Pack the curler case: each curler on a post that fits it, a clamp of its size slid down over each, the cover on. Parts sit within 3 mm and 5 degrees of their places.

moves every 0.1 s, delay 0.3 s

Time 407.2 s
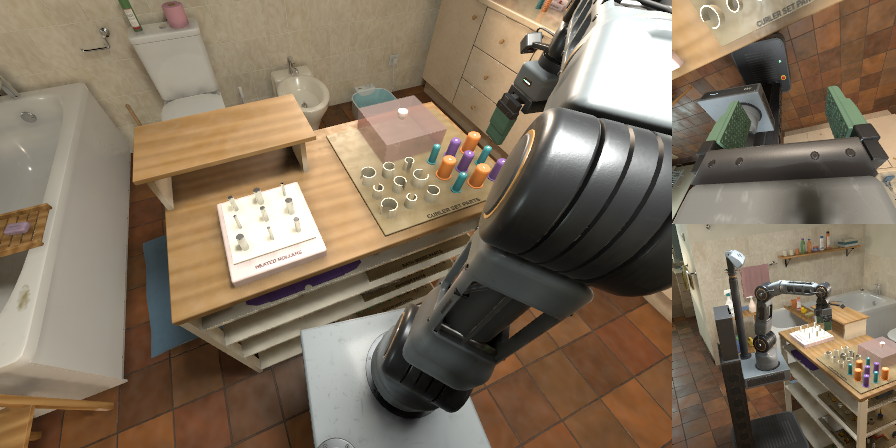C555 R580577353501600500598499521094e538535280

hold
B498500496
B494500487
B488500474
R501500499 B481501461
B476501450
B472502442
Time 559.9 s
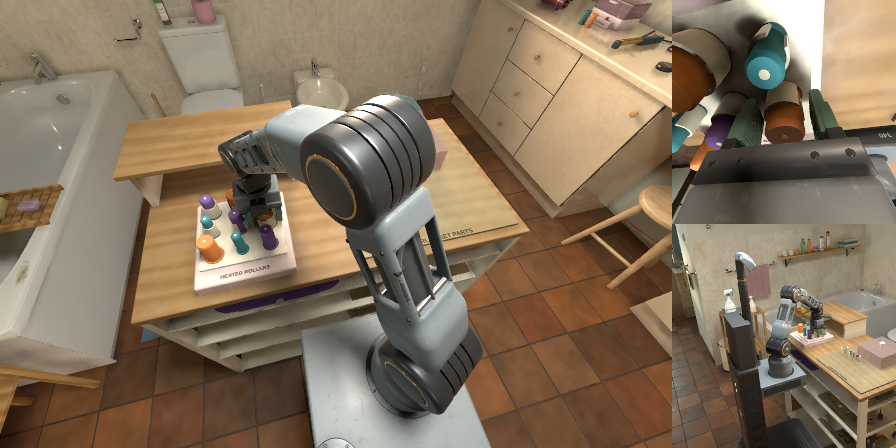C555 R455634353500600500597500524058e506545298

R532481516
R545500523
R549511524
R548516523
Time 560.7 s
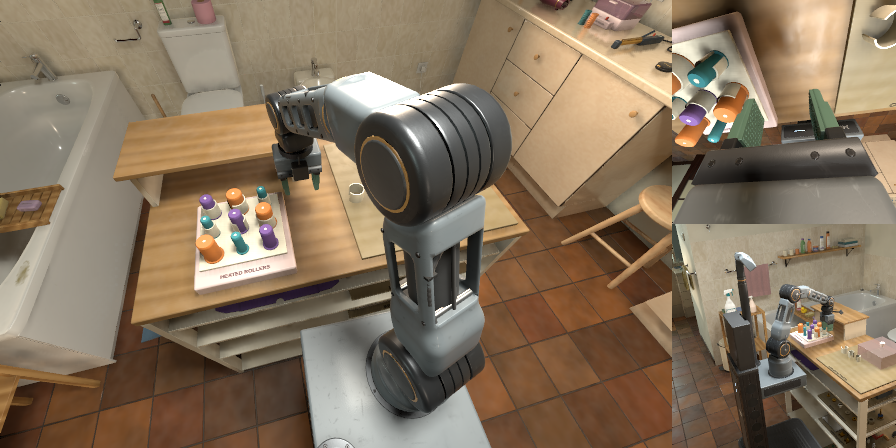C555 R483624366500600500597501524058e519541298

R547521523
R540522520
R530522515
R518517509
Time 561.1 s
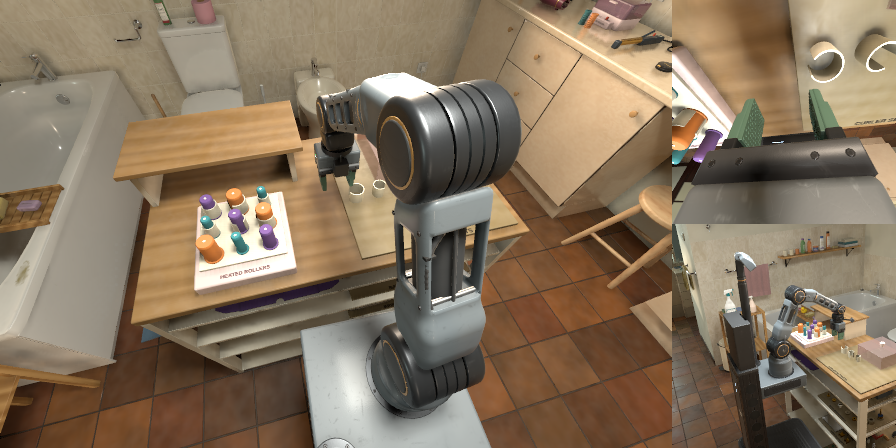C555 R504632377500600499597500524058e524543305

R507508504501501500500
hold
hold
hold
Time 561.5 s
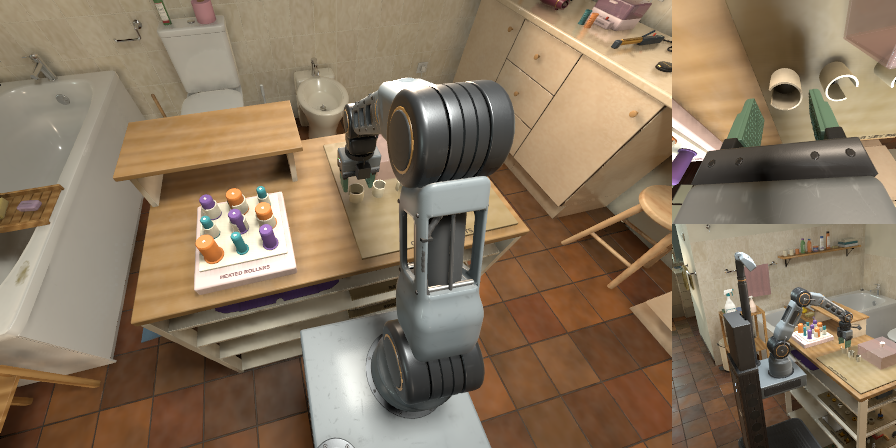C555 R513639381500600500597500524058e526546310

hold
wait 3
R499510500
R499519500
R500521500
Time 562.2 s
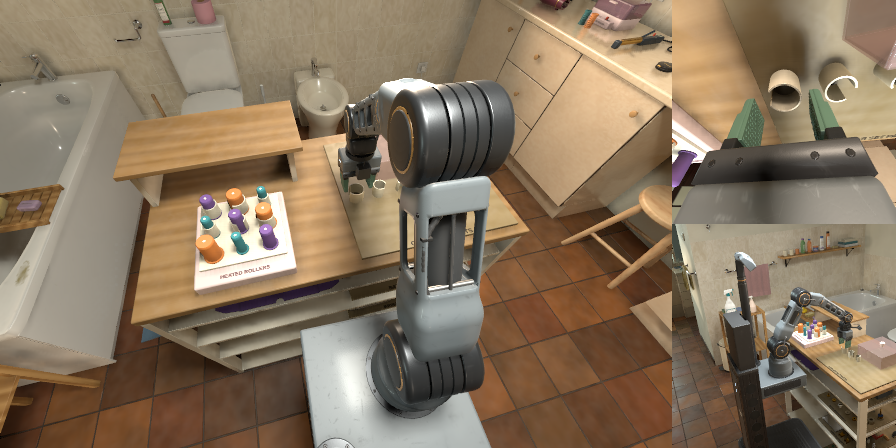C555 R513639381500600500597500524058e526546310

R500517500
R500510500
hold
hold
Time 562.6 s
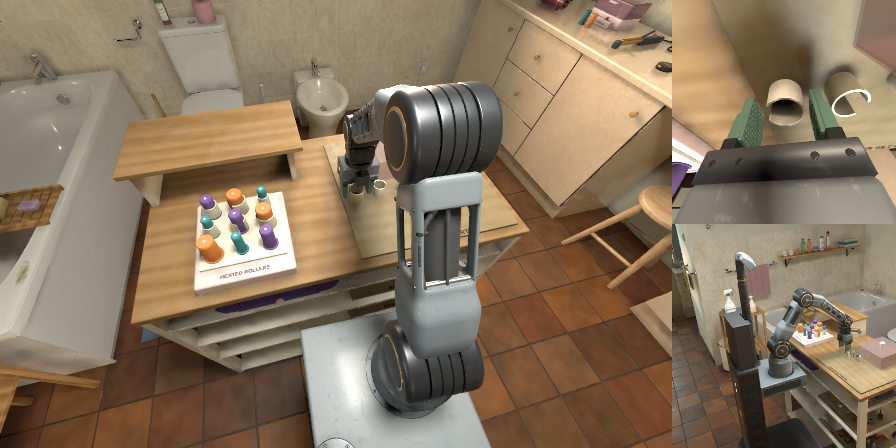C555 R512647381500600500597500524058e525548314

R500500500500500500460
R500500500500500500460
R500500500500500500460
R500499500500500500460
R500500500500500500460
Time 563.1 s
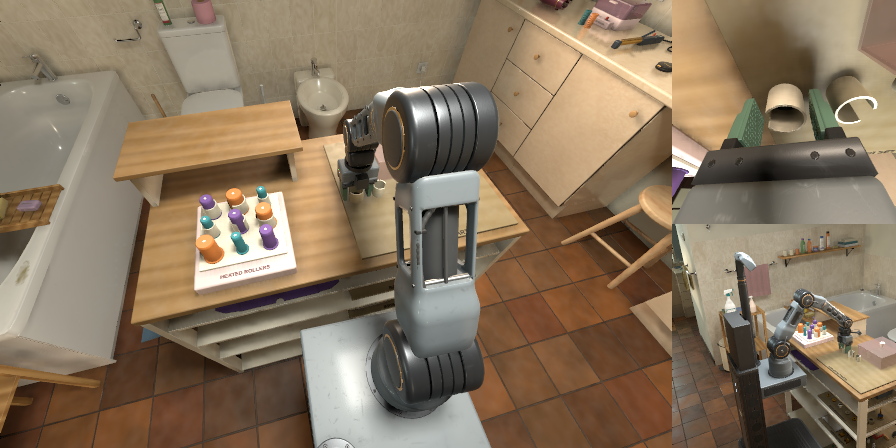C555 R512648381500600500597500524057e525548314

R500500500500500500490
R499498499500500500490
R494485496500500500490
R486472492
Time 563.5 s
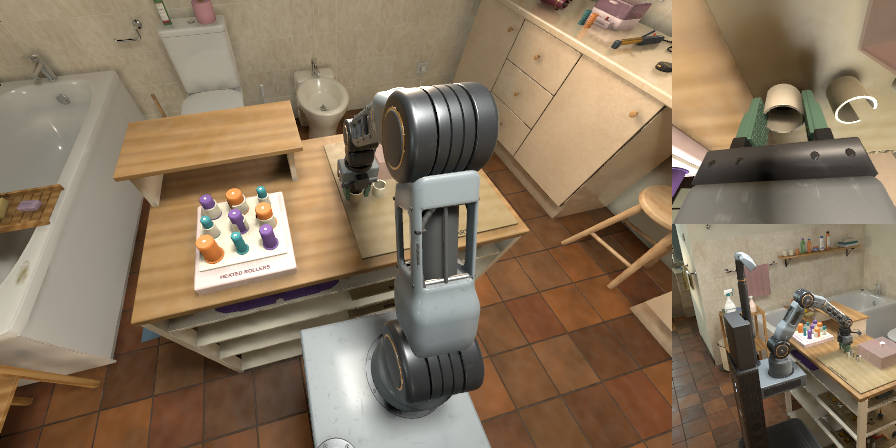C555 R512648381500600500597500524043e525548314

R475467485
R465470479
R458474475
R456478473499500500500
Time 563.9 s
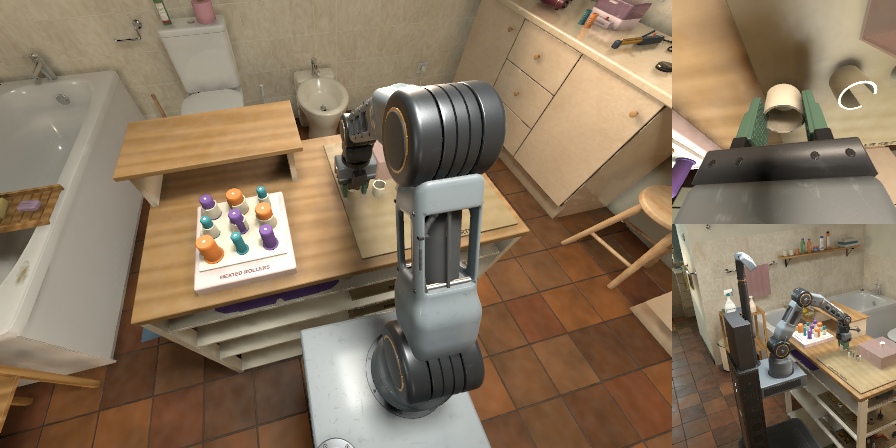C555 R508640379500600501597500524042e524544307

R455481473
R455483473
R454484472
R454485472
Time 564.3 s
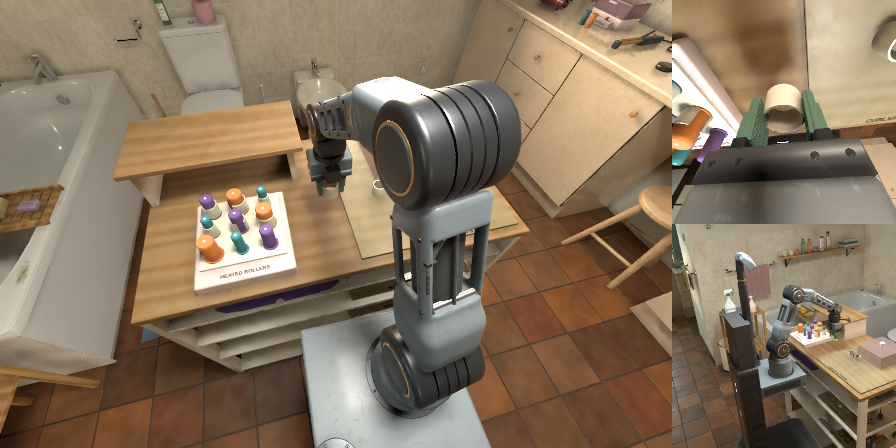C555 R490629368500600500597500524042e520541298

R454486472500499500500
R453486472
R453486472
R453486472
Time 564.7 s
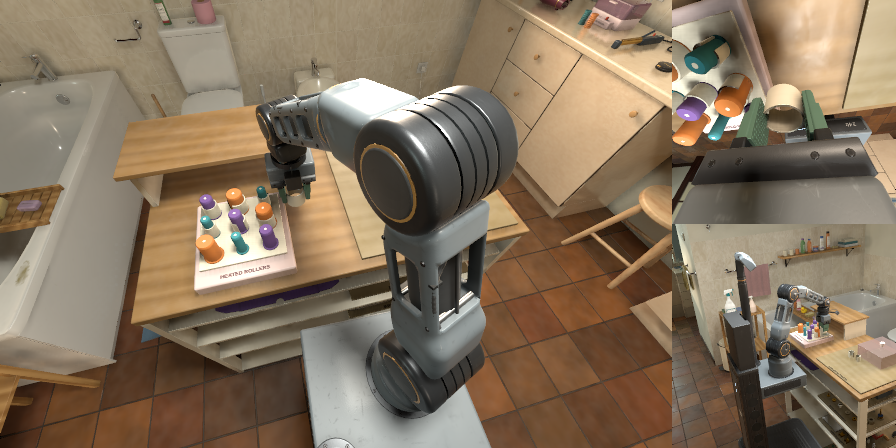C555 R470622355500600500597500524042e516540292

R453488472
R453491472
R453498472
R455506473
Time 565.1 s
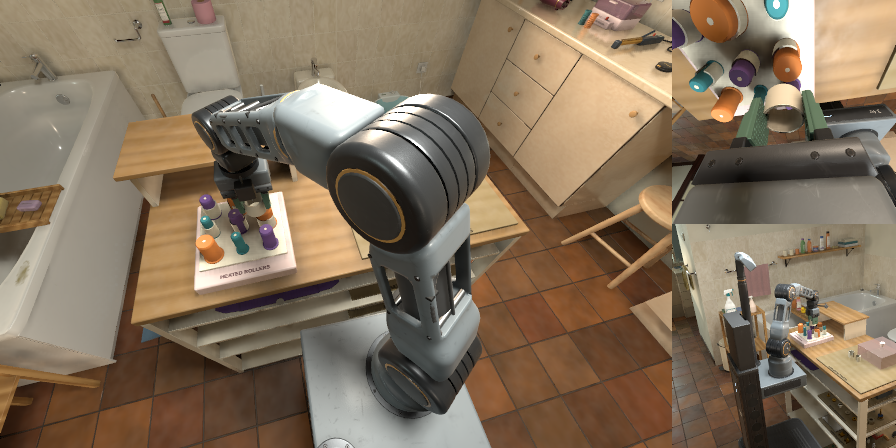C555 R452616345501600501597499524042e511540290

R468515481
R482521489
R493515496
hold
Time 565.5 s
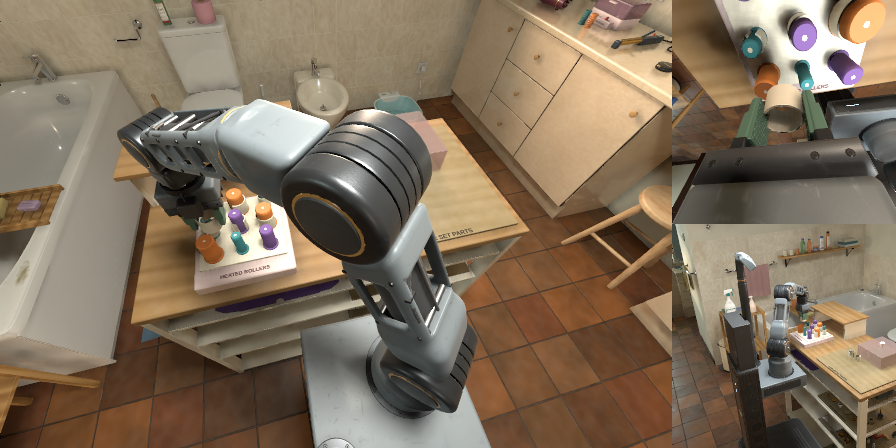C555 R432615332501600501597499524042e501544290

hold
hold
R500505500
R500509500
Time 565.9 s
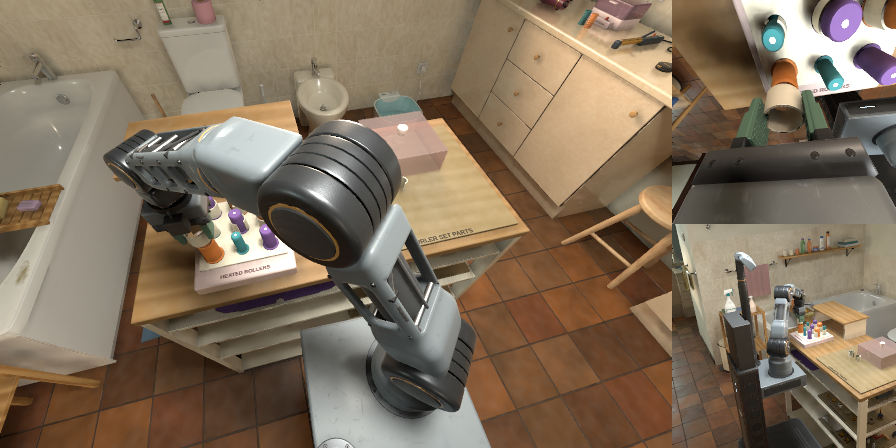C555 R427621330500600500597500524042e497546290

R500513500
R500517500
R501527500
R500534501
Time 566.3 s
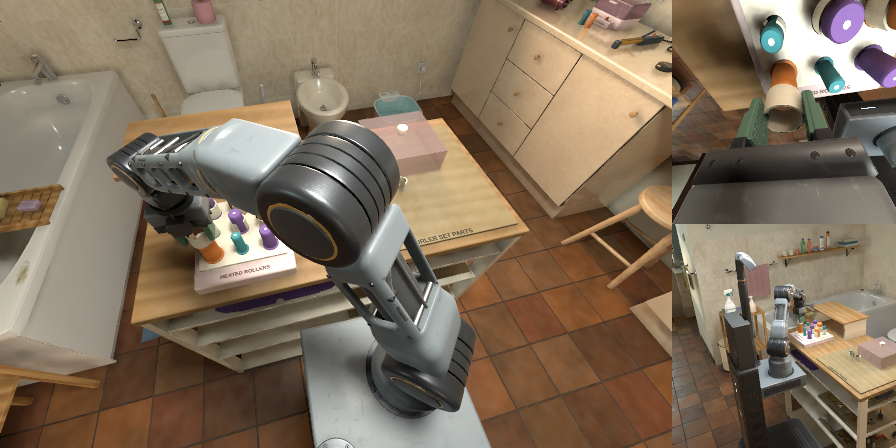C555 R427623330500600500597500524042e497546290

R500530501
R500519500
R500509500
hold
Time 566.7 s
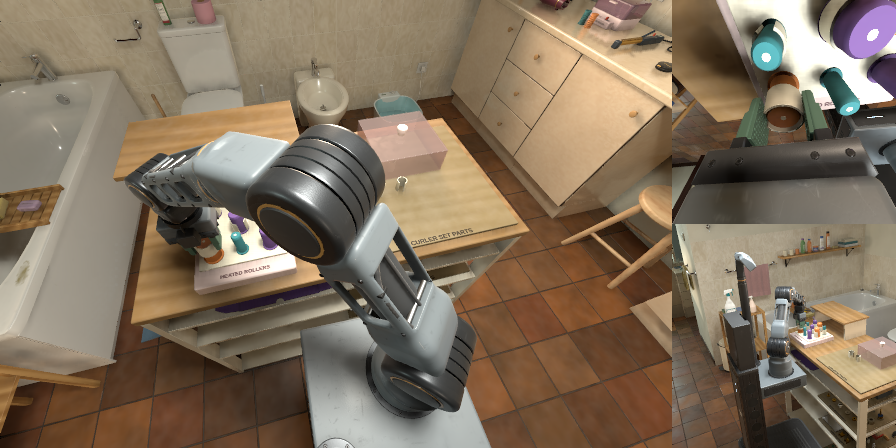C555 R427635330500600500597500524042e493549293

hold
R501501500500500500511
hold
hold
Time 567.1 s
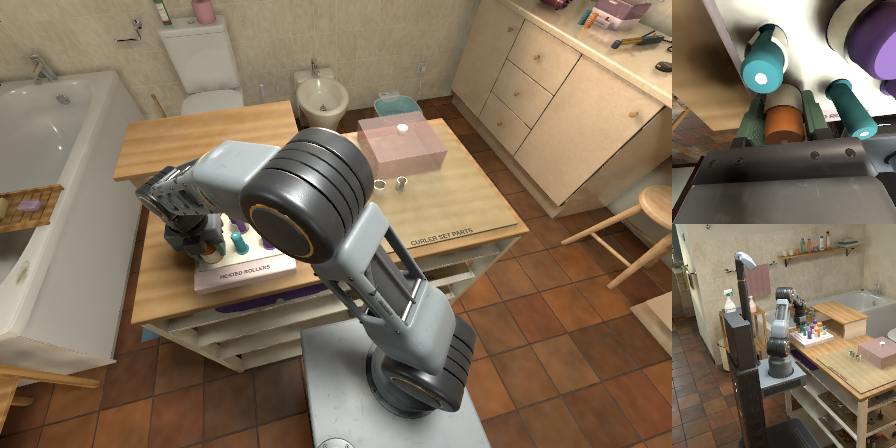C555 R427639330500600500597500524042e492550293

hold
R500501500
hold
R500491500
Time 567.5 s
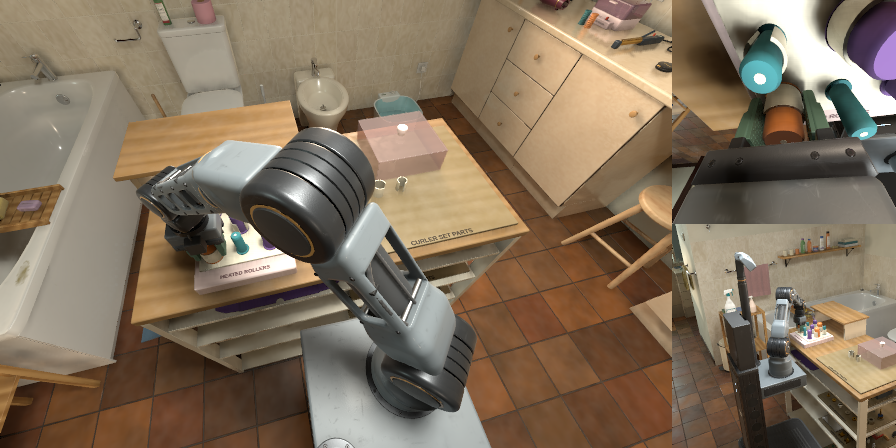C555 R427639330500600500597500524049e492550293

R500475500
R500461500
R500452501
R511457506
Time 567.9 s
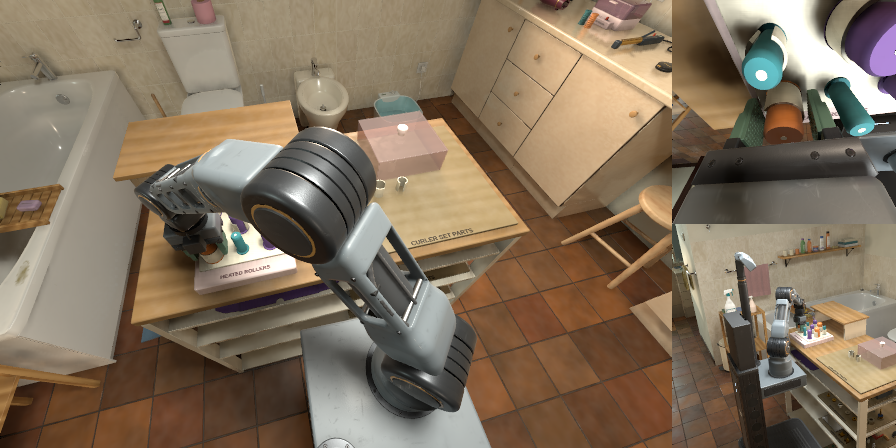C555 R427636330500600500597500524053e493549293

R529473515
R543489522
R547500524
R547505524
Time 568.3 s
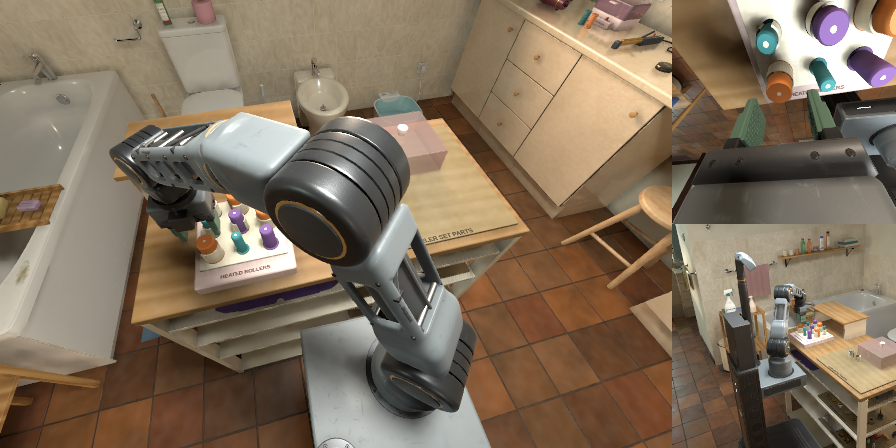C555 R431618332499600501597500524053e499545290

R547507524
R548508524
R548509524
R548509524
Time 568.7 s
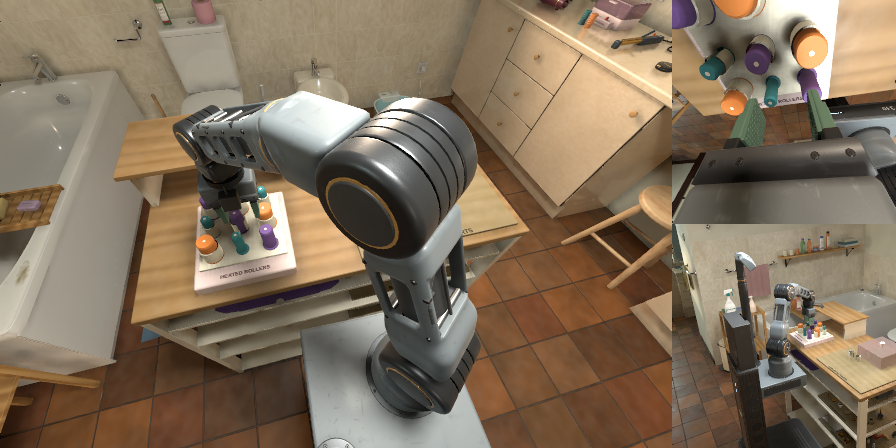C555 R453619343499600500597501524053e512540289

R548508524
R547508524
R547509524
R548509525
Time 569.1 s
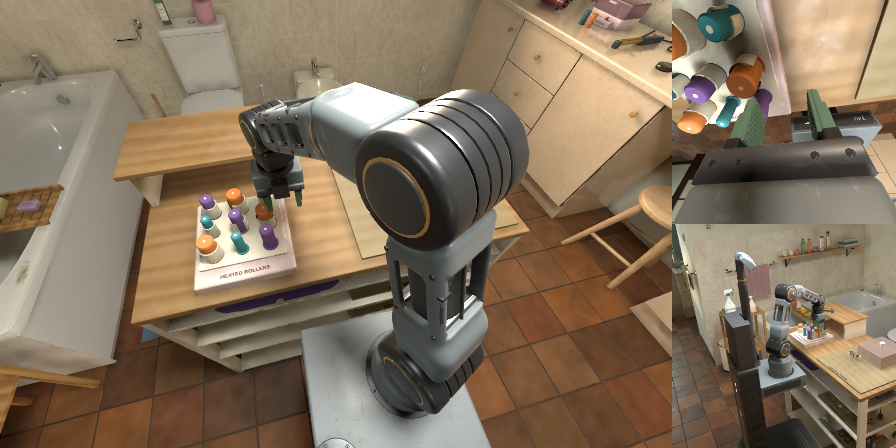C555 R474622354499600500597501524053e519538290

R548509525
R547509524
R547508524
R548508525
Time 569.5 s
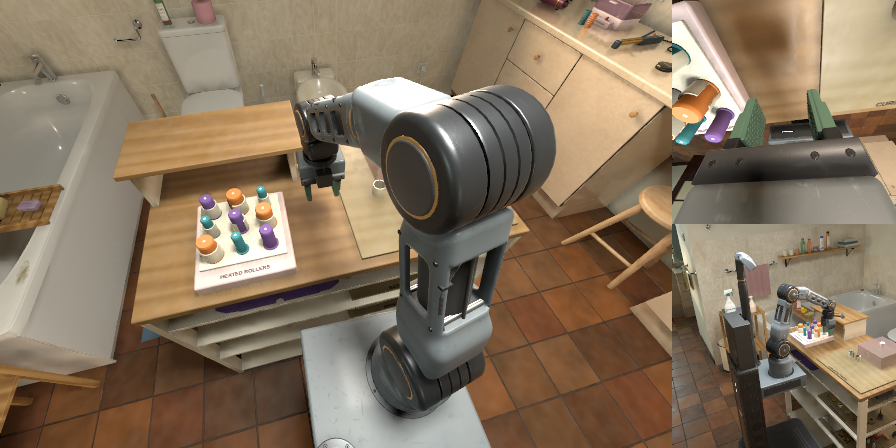C555 R495626364499600500597500524053e523539294

R548509525
R547509525
R547510525500501500500
R547512525
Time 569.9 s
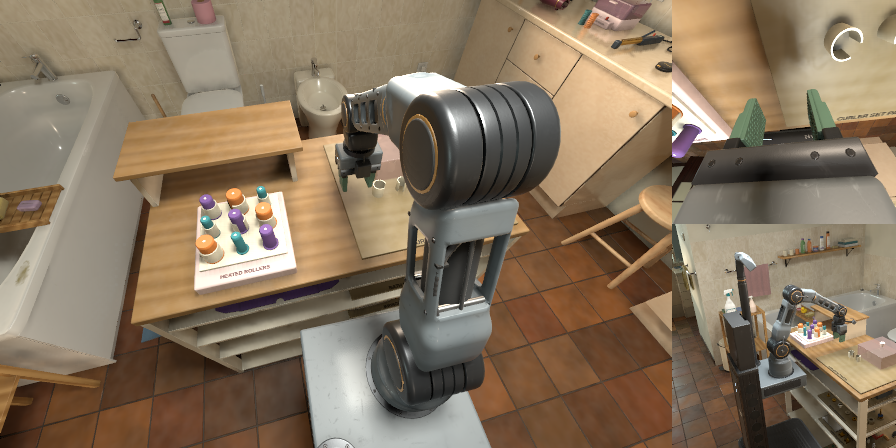C555 R516629375500600500597500524053e528541301

R547513524
R541515521
R530516516
R518513510
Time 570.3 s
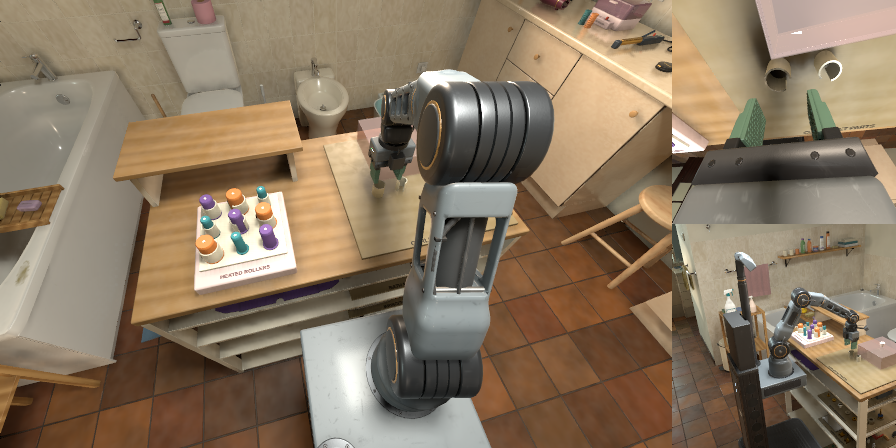C555 R537634385499600499597501524053e534545310

R507507504
hold
hold
hold
